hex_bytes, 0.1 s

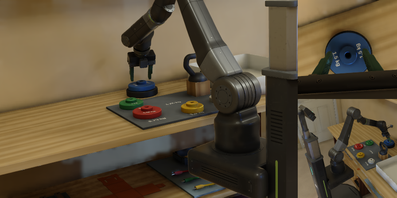R -67 458 2056, -10 91 40, 97 0 24, 66. Camera 1296, -2 26 96, 100 7 0

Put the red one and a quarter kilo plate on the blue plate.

7A47E774E800800800657
